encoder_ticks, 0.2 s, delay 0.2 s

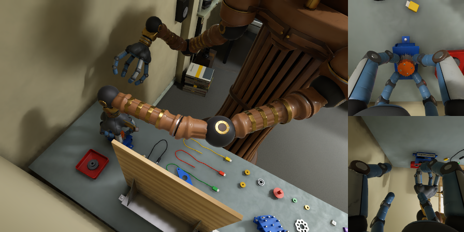R joints 106 40 -72 140 64 -83 -55, 556 -442 210, 76 23 -61, 13 86 49, 100, tips 0 -60 179, 59 0 179, 0 60 179, -59 0 179. L joints -14 80 -79 50 75 -92 -52, 730 -252 86, 0 1 -100, 42 91 0, 52, tips 0 36 178, 35 0 178, 0 -36 179, -36 0 179. Torso joints 283. Base. Camera 883 231 965, -41 -39 -83, -77 63 9
3259,2501,1225,3642,2775,1101,1424,100,0,-60,179,59,0,179,0,60,179,-59,0,179,1893,2956,1151,2617,2900,1002,1452,52,0,36,178,35,0,178,0,-36,179,-36,0,179,283,0,0,2048

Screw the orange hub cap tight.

3259,2501,1225,3642,2775,1101,1425,100,0,-60,179,60,0,179,0,60,179,-60,0,179,1889,2943,1183,2614,2873,988,1950,52,0,35,179,35,0,178,-1,-37,178,-36,0,179,283,0,0,2048
